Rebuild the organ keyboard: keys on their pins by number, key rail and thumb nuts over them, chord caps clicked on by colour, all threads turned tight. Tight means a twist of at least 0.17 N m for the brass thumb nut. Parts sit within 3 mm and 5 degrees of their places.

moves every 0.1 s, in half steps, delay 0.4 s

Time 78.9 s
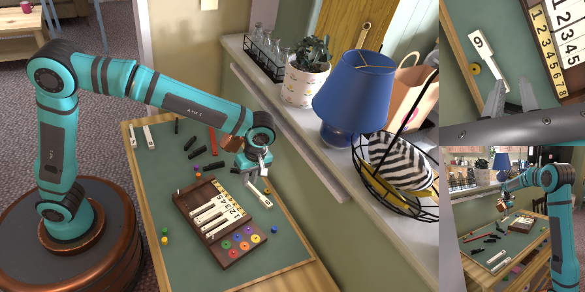C543 R538698415498600499411498454023

hold
R497502501
hold
hold
R498510499
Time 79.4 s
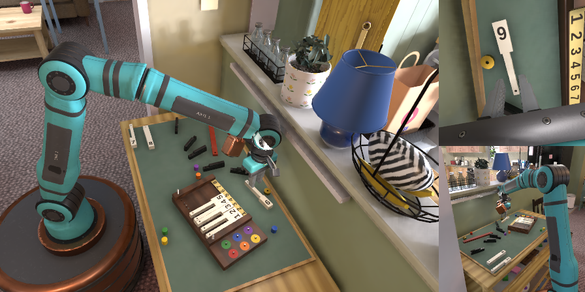C543 R542703418500600500419500441023

R498522499
R497534501
R499538502
R499534502
R498528499
hold
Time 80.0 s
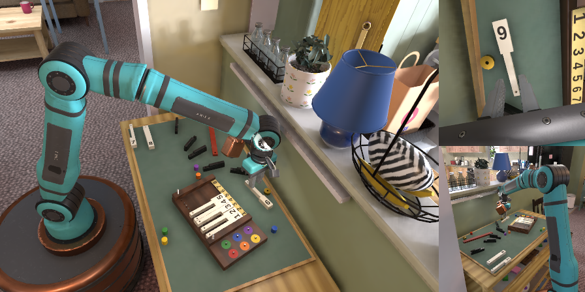C543 R542705418500600500419500441023

hold
hold
R498500499500500500495
hold
R498500499500500500495
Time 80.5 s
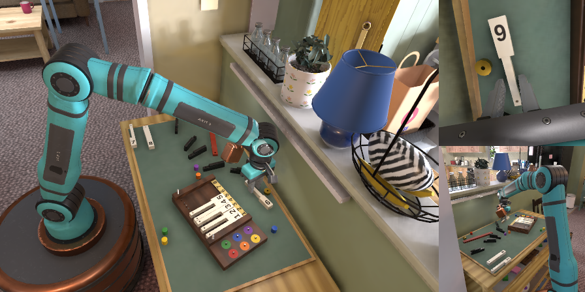C543 R542711418500600500419500441023

hold
R497502501500500500496
hold
R497502501500500500497
hold
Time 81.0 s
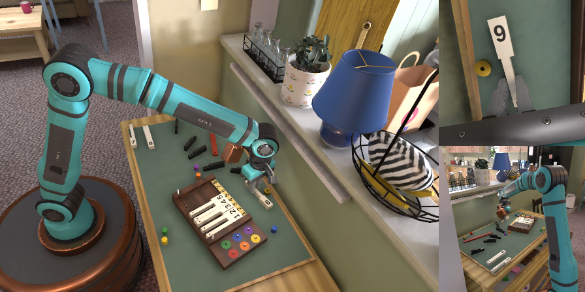C543 R542711418500600500419500441013

R498502499500500500497
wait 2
R498482499
R498464499
R498458499
R496466500500504500500
R496474500500510500500
R492476498500518500500
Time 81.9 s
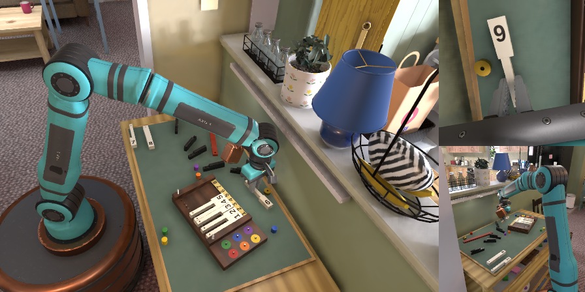C543 R542710418500600500419500441011

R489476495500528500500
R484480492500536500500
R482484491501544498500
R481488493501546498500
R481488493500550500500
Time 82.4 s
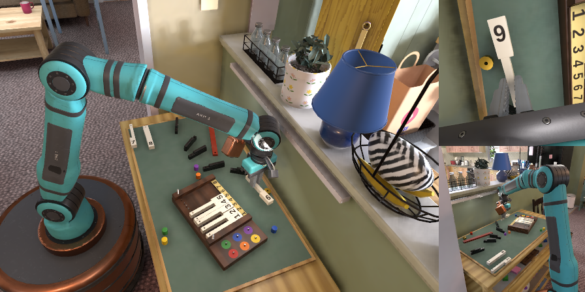C543 R541703418499600500415499447011

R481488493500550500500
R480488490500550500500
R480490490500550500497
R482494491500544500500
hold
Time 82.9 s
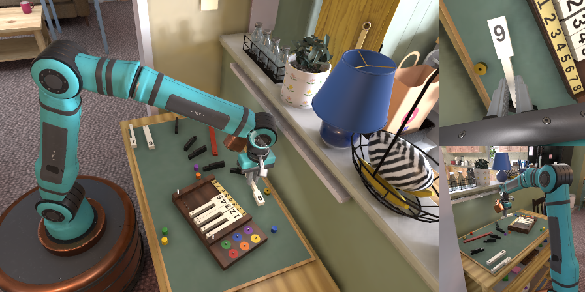C543 R538700416500600500403500476012

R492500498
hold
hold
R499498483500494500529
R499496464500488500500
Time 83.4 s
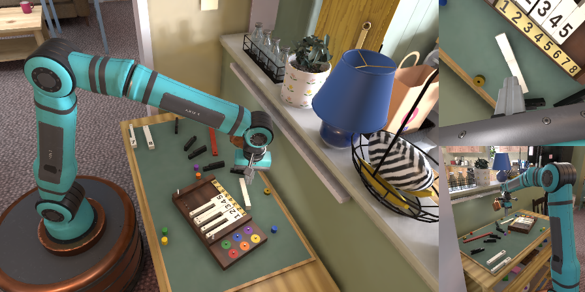C543 R535698415500600500400500507000

R499498436500478500500
R497504423500472500500
R497512432500476500500
R498516454498484499500
R498514480498492499500
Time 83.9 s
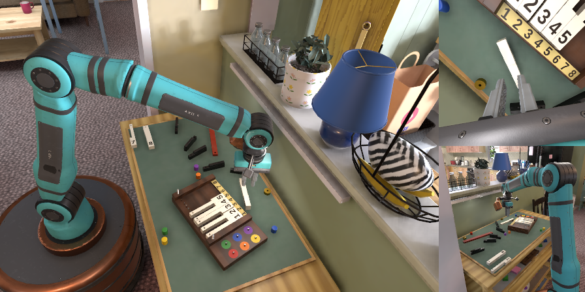C543 R535697410500600500400500501029

R498508492
hold
R498500499
hold
R499502502
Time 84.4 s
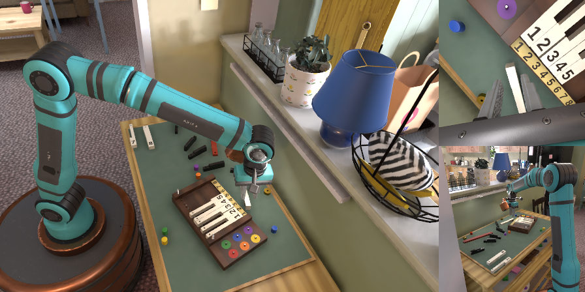C543 R535700401500600500401500489029

R497508501
R498516499
R498526499
R500532500
R499534502
R500530500
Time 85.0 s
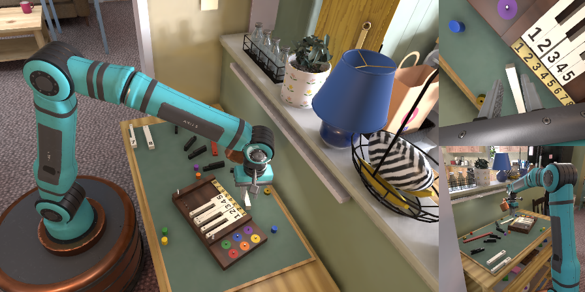C543 R535701401500600500401500489029

R498524499
R498520499
hold
R497506501
hold
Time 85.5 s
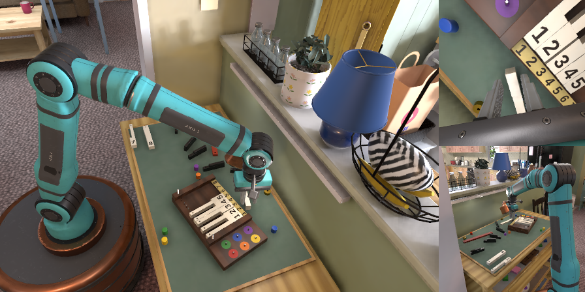C543 R535707401500600500401500489029

R497500501501500498495
hold
R498500499500500500495
hold
R498500499500500500495
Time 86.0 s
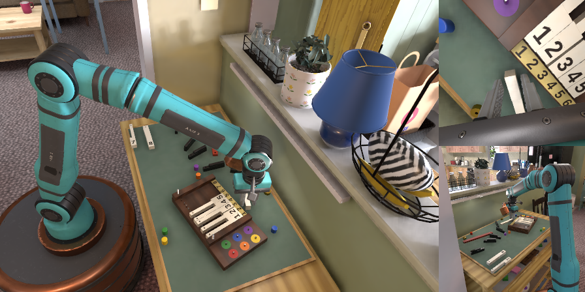C543 R535708401500600500401500489025

hold
R498500499500500500495
hold
R500500500500500500495
R497500501500500500504
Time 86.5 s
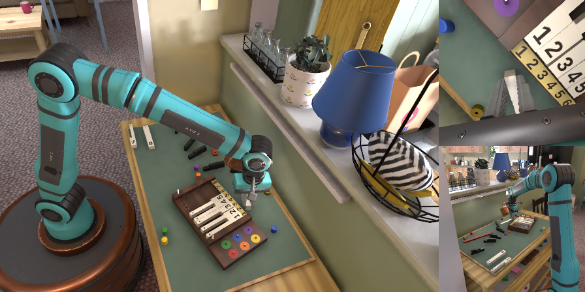C543 R535708401500600500401500489017

hold
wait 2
R500482500
R500464500
R497458501501500498500
R489468503503504499500
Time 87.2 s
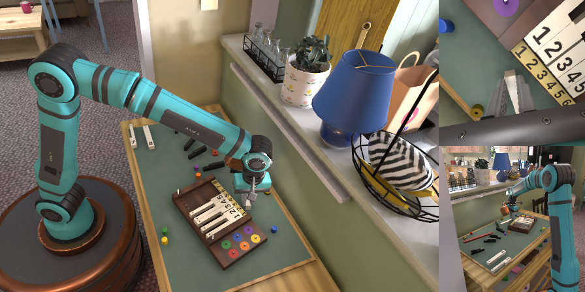C543 R535708401500600500401500489016

R479474508507510500500
R466474514511518502500
R447472522517528503500
R431474528520534505500
R422476532524540507500
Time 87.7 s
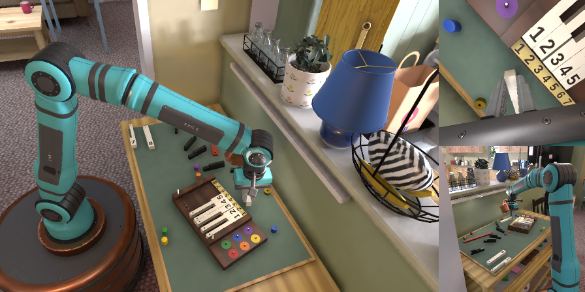C543 R534702401500600501401500490016

R418480534525542508500
R418484534524542510500
R418488534526542511500
R416490533525542513500
R416492533526542516500
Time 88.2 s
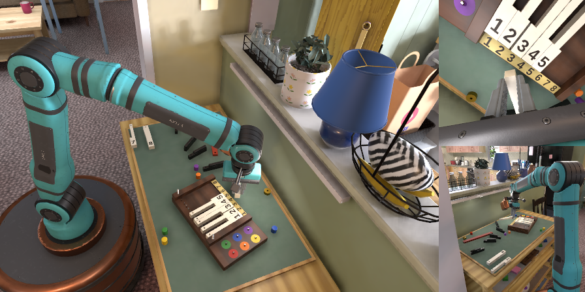C543 R522697406498599513401497512016

R417494536525540517500
R418496534524540519500
R418498534524540519500
R416500533522540521500
R417502536524538522500
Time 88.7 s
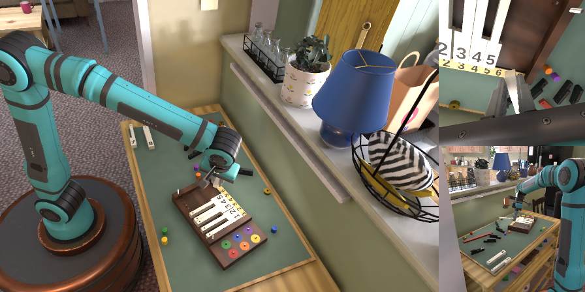C543 R505694413497595532410484540016

R418506534523536523500
R418506534525536525500
R418508534524536526500
R416510533523536528500
R416514533522534530500
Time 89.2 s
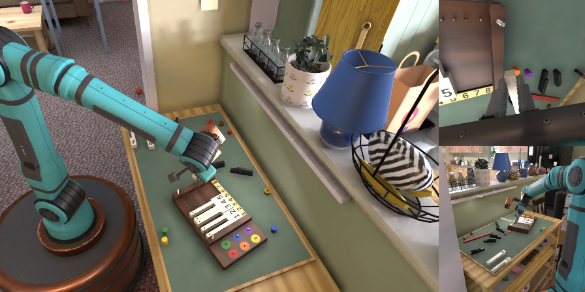C543 R488694420495587548428463559016

R418516534522532530500
R418518534523530531500
R418520534522530532500
R419524533522528532500
R428526529519526530500
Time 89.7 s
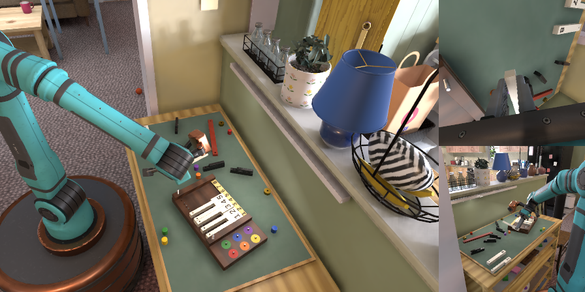C543 R471696427493577564455441567016

R439528524517520527500
R456528518512514519500
R472528511507508511500
R487528506
R493526503
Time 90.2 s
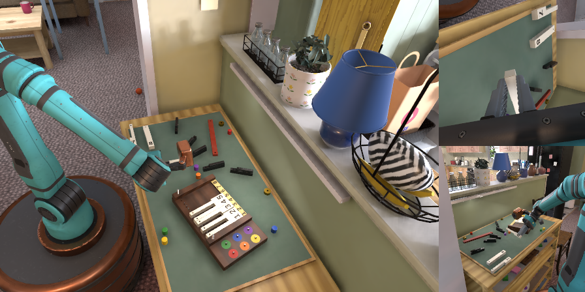C543 R455700433492564576484424562016

R497524501
R499520502
R500516500
hold
R498506499
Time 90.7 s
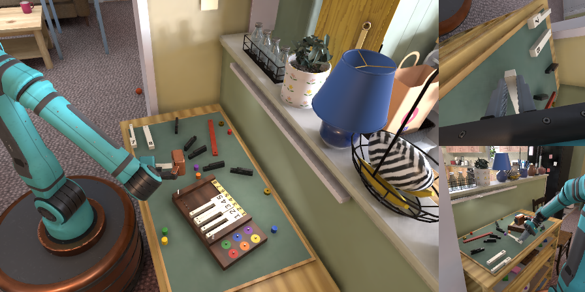C543 R450706435491560580493420560016

hold
hold
R499502502
hold
hold
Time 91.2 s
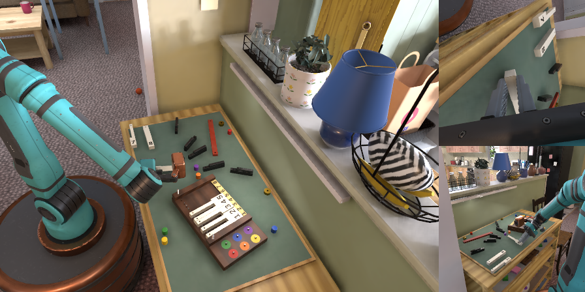C543 R450708435491560579493420560016

R499502502
hold
hold
R499502502500500500510
R499502502500500500509
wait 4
R500496496
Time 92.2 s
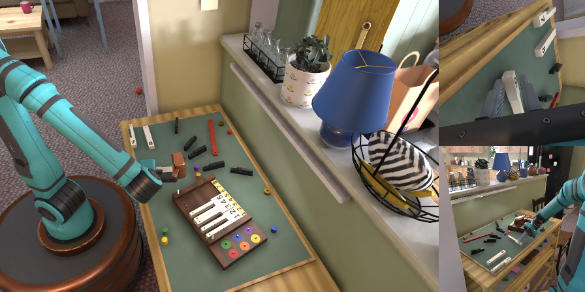C543 R450708435491560579493420560025

R499488490
R500480481
R499474478
R501476479
R502480482
R500488488
hold
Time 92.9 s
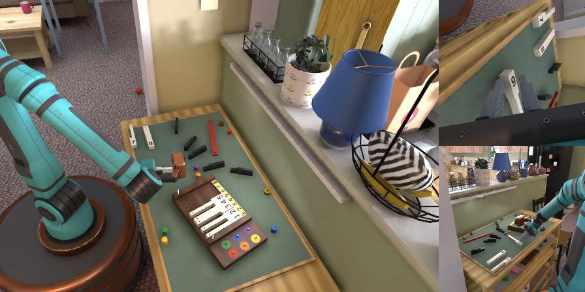C543 R450706433491560579493420560025

hold
hold
R504500505493500500500
R510498506484500500500
R519494511472500497500
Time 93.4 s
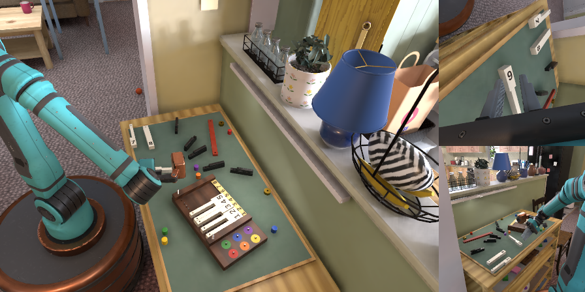C543 R451703430491560579493420560025

R524492515461500495504
R529492518454500495500
R532492517450500493500
R533494515450500493500
R534494514450500493500
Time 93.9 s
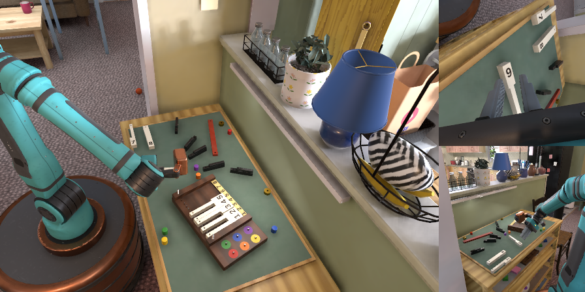C543 R453702431492570571492429570029

R534496514450500493500
R534496514449500495494
R534498514450500493500
R534500514450500493500
R531504514454500495500
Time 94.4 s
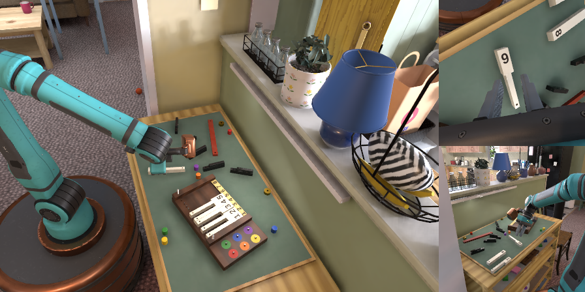C543 R460700435495591541489458590029

R528510512458500496500
R518516509472500497500
R511520505483500497500
hold
hold
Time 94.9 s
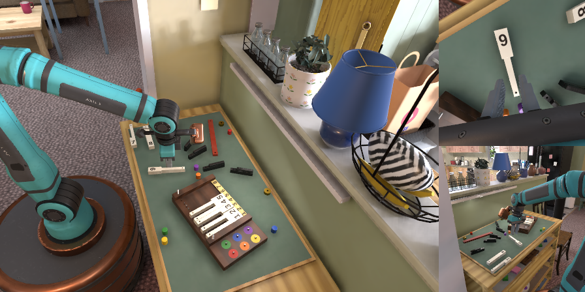C543 R467700437499600508488492599023

hold
hold
hold
R497512501
R497524501
R497536501
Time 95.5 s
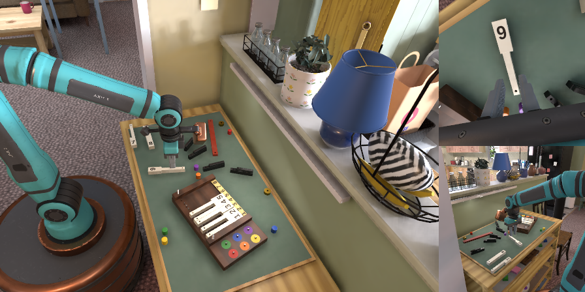C543 R469703438500600500488500599023

R497540501
R500534500
R500528500
hold
R497510501
hold
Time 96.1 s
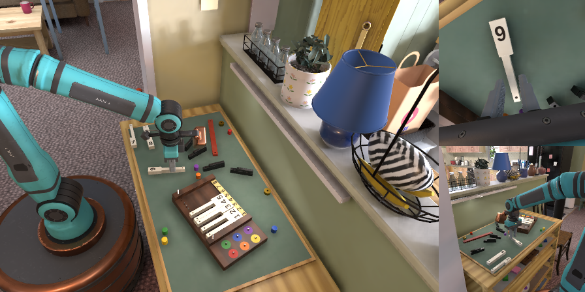C543 R469709438500600500488500599023

R497502501498500499495
hold
R500500500500500500495
hold
R500502500500500500496
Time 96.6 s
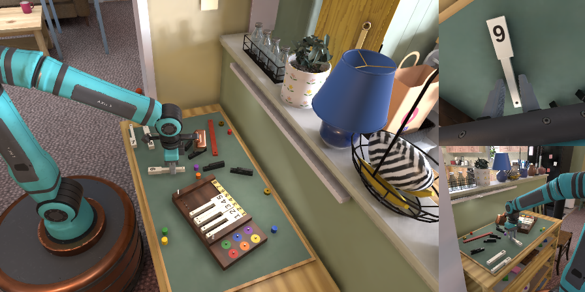C543 R469711438500600500488500599018

R497502501
R497502501500500500497
hold
R499502502500500500497
hold
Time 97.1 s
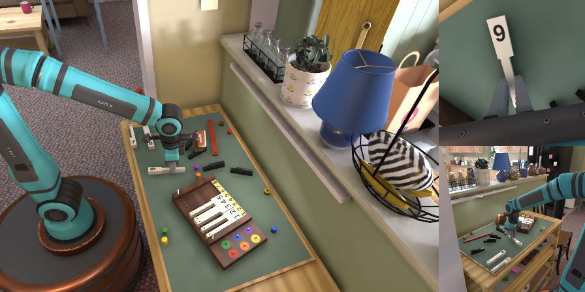C543 R469711438500600500488500599011

hold
hold
R498482499
R498466499
R498460499500502500500
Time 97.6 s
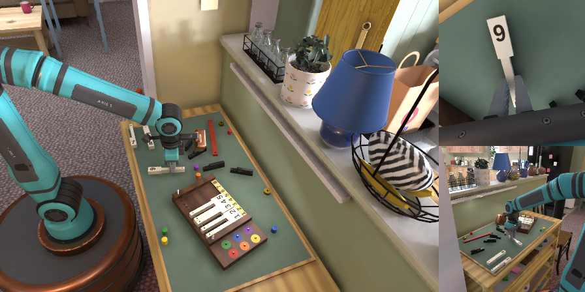C543 R469711438500600500488500599011

R499470497500506500500
R504480493500514500500
R507482488500524500500
R509482482500534500500
R512484477500544500500
R514486473500548500500
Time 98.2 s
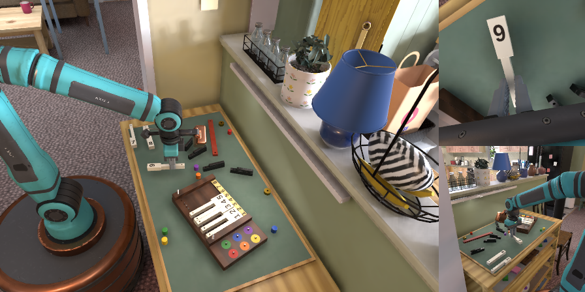C543 R469705438500600500490500599011

R514488473500550500500
R514488473498550499500
R514488473498550499500
R514490473498550499500
R514490473500550500500
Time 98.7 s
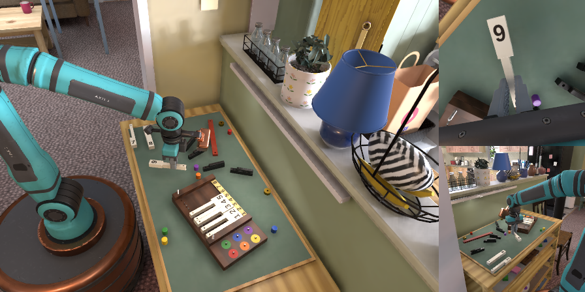C543 R472701433500600500517500598011

R514492473500550500500
R514492473500550500500
R514494473499550502500
R514494473500550500500
R516494474500550500500
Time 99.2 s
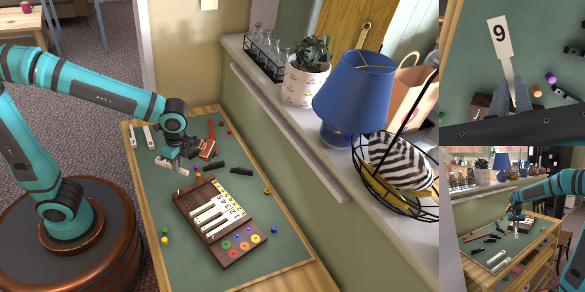C543 R475699428500600500552500586011

R514492473498550499500
R514494473498550499500
R514494473500550500500
R514496473500548500500
R514496473500548500500
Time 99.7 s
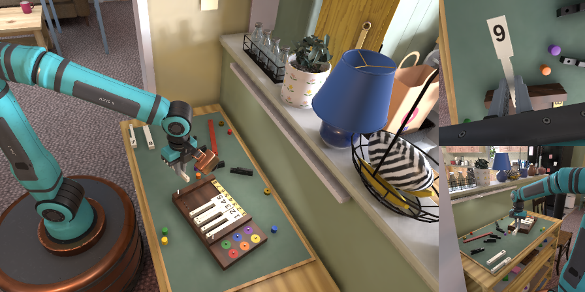C543 R478697422500600500579500561011

R514496473499548502500
R514496473500550500500
R514498473500550500500
R514498473498550499500
R514498473497550501500
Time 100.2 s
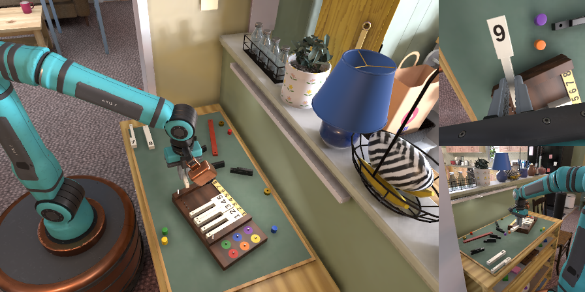C543 R482696416500600500596500529011

R516498474499550502500
R514500473500550500500
R514500473500550500500
R513500475500550500500
R514500473500550500500
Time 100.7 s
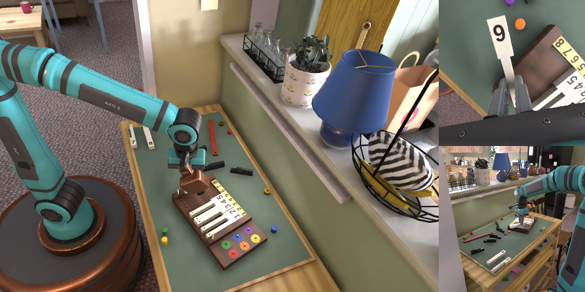C543 R485695411500600500600500493011

R514502473500550500500
R514502473498550499500
R514502473498550499500
R513504475500548500500
R513508475500546500500
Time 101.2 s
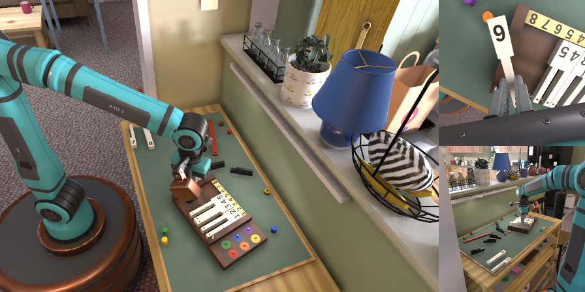C543 R488695405500600500590501457011

R512512477500542500500
R510516483500534500500
R507518488500524500500
R504518493500514500500
R500516496
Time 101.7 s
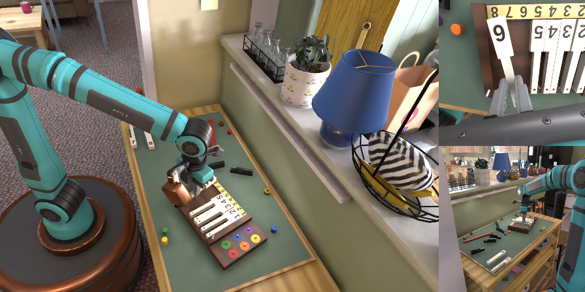C543 R491696400500600500570500428011

R498510499
hold
hold
hold
hold
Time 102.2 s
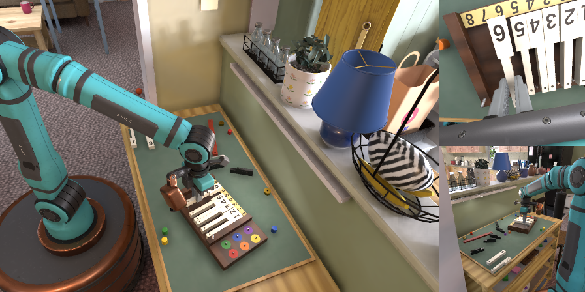C543 R493699397500600500559500419011

hold
hold
R498500499
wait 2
R497508501
R497514498
R498516496
R500512496
R501510498
R500510500
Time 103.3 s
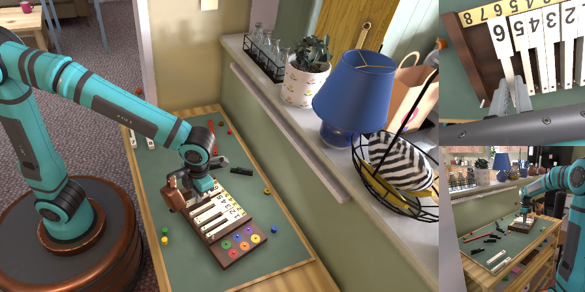C543 R493700397500600500559500419011

R498514499
R498516499
R497520501
R497516501
R497510501
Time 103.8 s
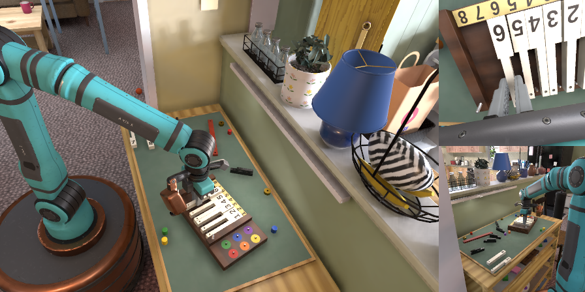C543 R493702397500600500559500419011

hold
hold
R498502499500500500505
hold
hold
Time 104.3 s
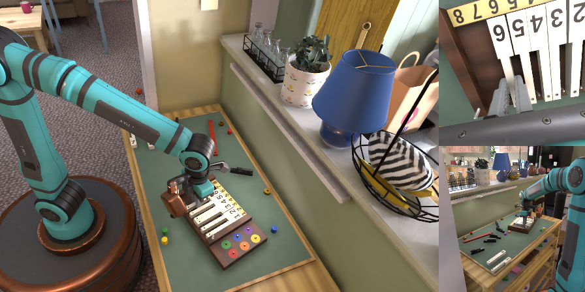C543 R493705397500600500559500419011

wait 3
R499490502
R496478502
R492474509500498500500
R484476518500494500500
R468478541500484500500
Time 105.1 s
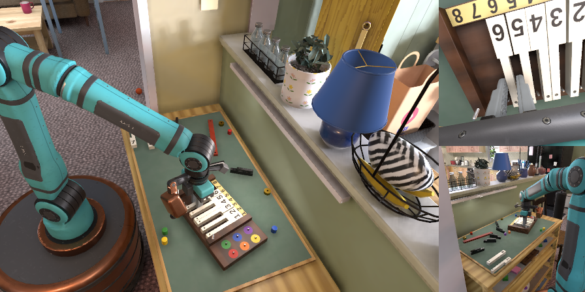C543 R493705397500600500559501419016

R452476564500474500500
R431474589500464500500
R419476605500458500507
R412480613500456500500
R410484616501454498500
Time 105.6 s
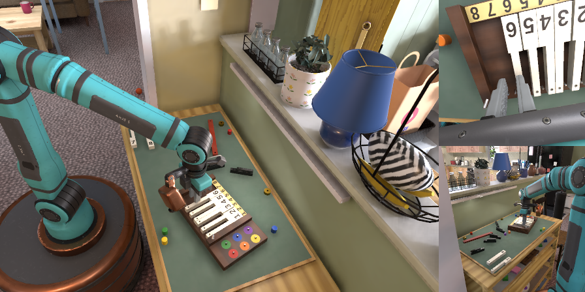C543 R489700402500600500565500424016

R410488616501454498500
R410490616502454501500
R410494616502454501500
R410496616502454501500
R409500618502454501500
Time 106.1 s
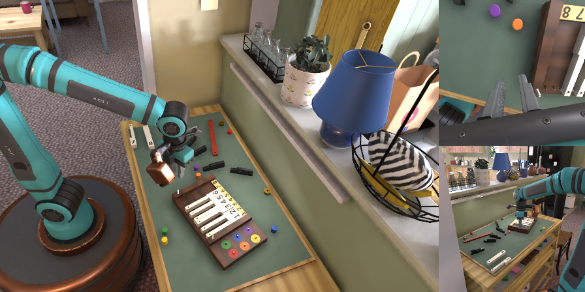C543 R471695425500600499585499447023

R409502618502454501500
R409506618502454501500
R411508619502452501500
R411512619502452501500
R411514619502452501500
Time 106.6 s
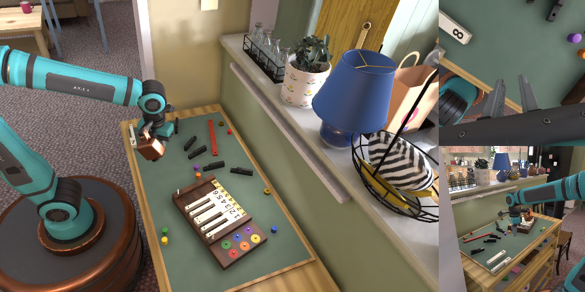C543 R452694448500600499598500478023

R412518617502454501500
R414524614502456501500
R424530601502462501500
R437534584502468501500
R457532556503480502500
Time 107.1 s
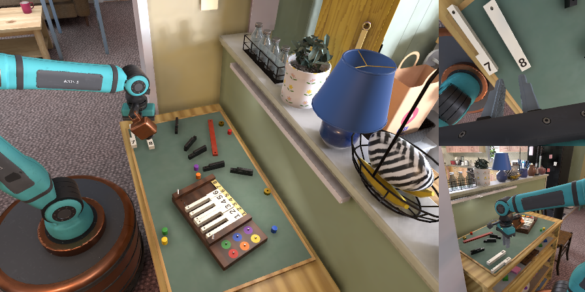C543 R434696472500600499599500512023

R476526532503488502500
hold
R497508505
hold
hold
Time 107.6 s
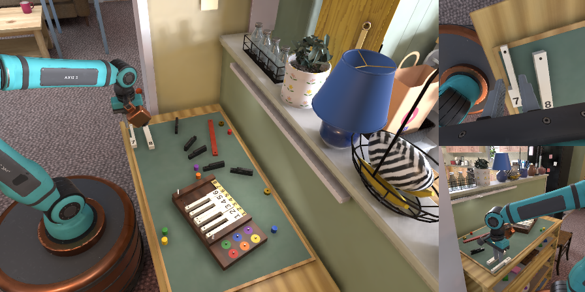C543 R422702488500600500595500533023

R499502502
hold
hold
R499502502
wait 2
R499510502
R499518502
R499530502
R497536501
R497534501
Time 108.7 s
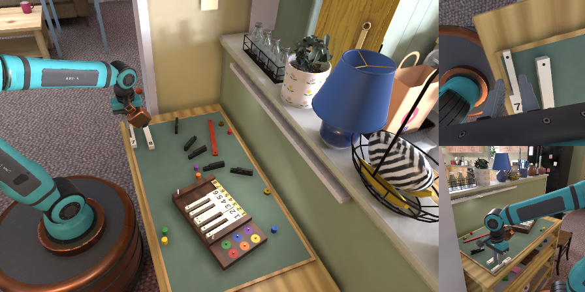C543 R421703489500600500594500533023

R497528501
hold
hold
hold
R500502500498500499495
